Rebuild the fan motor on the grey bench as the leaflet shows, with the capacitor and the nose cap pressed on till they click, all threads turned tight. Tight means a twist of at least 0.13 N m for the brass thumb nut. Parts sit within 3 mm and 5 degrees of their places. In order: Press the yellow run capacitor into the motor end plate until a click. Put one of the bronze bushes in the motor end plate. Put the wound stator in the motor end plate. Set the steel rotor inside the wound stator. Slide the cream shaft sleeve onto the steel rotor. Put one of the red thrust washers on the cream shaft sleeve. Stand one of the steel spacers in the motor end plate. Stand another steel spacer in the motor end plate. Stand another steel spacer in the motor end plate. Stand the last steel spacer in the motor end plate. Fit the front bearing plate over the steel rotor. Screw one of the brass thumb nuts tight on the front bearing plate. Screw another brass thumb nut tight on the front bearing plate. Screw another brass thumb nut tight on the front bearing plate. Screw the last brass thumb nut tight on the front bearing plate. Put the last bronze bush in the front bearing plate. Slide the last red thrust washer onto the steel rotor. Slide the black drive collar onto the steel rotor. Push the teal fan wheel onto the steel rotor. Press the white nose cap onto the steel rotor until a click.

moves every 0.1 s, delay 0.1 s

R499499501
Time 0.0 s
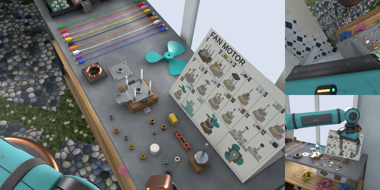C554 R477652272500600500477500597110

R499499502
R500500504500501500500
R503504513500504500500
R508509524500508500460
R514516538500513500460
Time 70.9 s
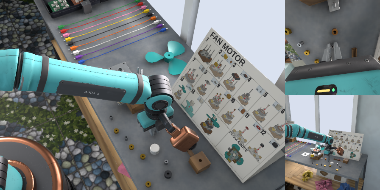C554 R508730375500600500587500549010

R499483504
R498472508
R498459516
R497451524
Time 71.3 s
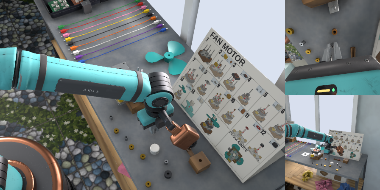C554 R508726376500600500587500549010

R496447533
R495447540
R494450546
R493454550
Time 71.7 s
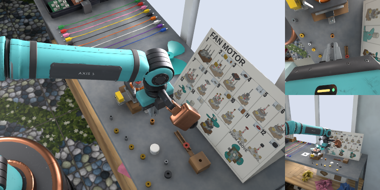C554 R507710385500600499587500549010

R493463551
R493473549
R494487542
R496498534
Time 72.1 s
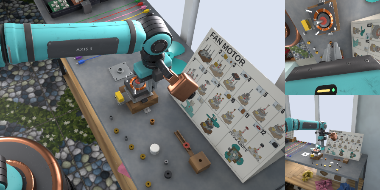C554 R505696404500600499587500549010

R497504522
R498505513
R499503505
hold
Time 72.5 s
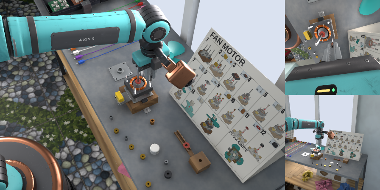C554 R504697411500600499587500549010

hold
hold
R499501500
R499503500
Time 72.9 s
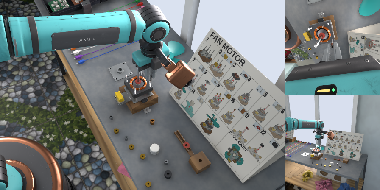C554 R504698411500600500587500549010

R499504499
R499505499
hold
hold
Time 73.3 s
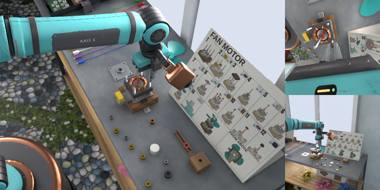C554 R504700411500600500587500549010

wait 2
R499503499
R499508499
R499515499
R499518500
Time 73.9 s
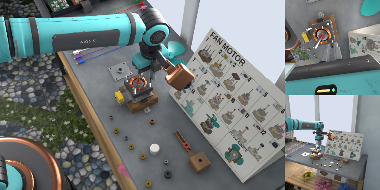C554 R504701411500600500587500549010

R500516500
R499511500
hold
R499501499
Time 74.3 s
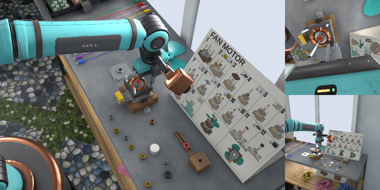C554 R504707411500600500587500549010

hold
hold
hold
R499499500500500500510
R499499500500500500508
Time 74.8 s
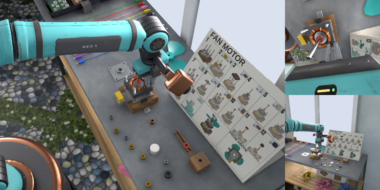C554 R504707411500600500587500549010

hold
hold
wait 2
R499496499
R499492499
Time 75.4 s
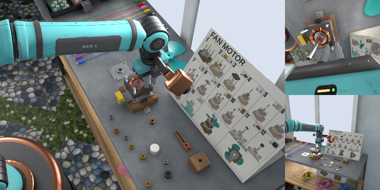C554 R504707411500600500587500549018

R498481499
R496470498
R490462494
R481463488500500500508
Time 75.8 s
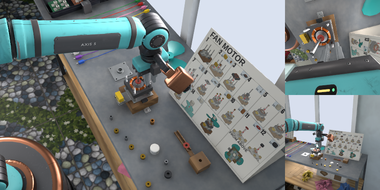C554 R503701411500600500587500549018

R467475480
R455490473
R445506468
R442517466
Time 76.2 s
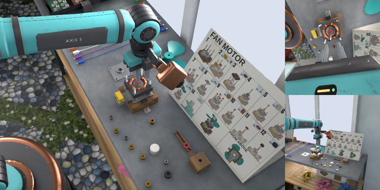C554 R495694406500600500587500549026

R445528467
R450538471
R461548477
R470555483
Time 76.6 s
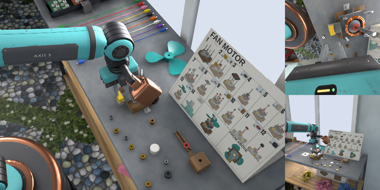C554 R478702396500600500587500549026

R480554488
R487548492
R492533496
R496520498
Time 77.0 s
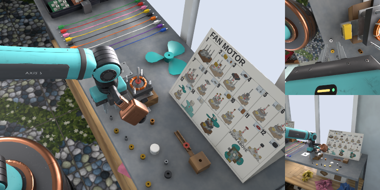C554 R470719391500600500587500549026

hold
hold
hold
hold
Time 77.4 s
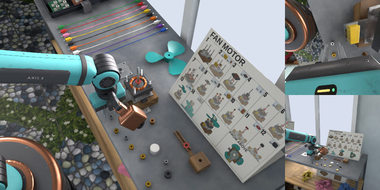C554 R469724391500600500587500549026

R499501499
R499503500
R499509500
R499513501
R499514500
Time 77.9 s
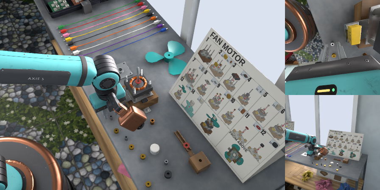C554 R469726391500600500587500549026

R499510500
hold
hold
hold
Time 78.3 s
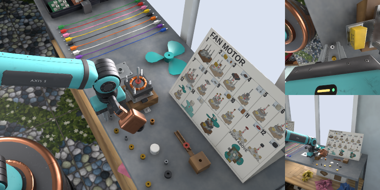C554 R469730391500600500587500549026

R499499500500500500474
hold
hold
hold
hold
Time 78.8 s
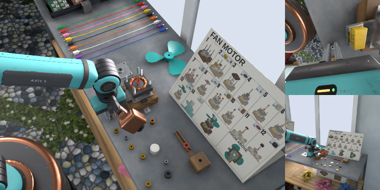C554 R469730391500600500587500549011

hold
R499497500
R500493500
R501484502
R502473505
R504459509
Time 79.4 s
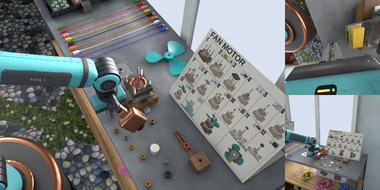C554 R469726391500600500587500549011

R505449512
R509444517
R511444522
R516449530
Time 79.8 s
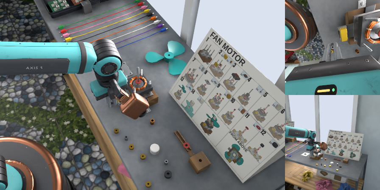C554 R471712395500600500587500549011

R519456537
R521466542
R522476543
R519489538
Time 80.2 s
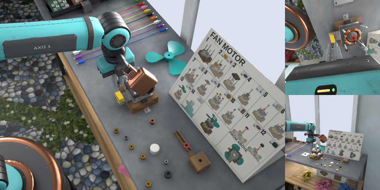C554 R478697409500600499587500549011

R515499530501500500500
R509505519
R505505510
R502503504
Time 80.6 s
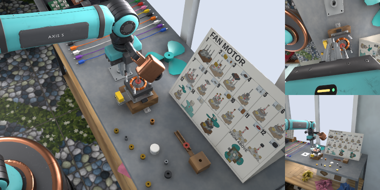C554 R483698417500600500587500549011

hold
hold
hold
R499501499
R499503499
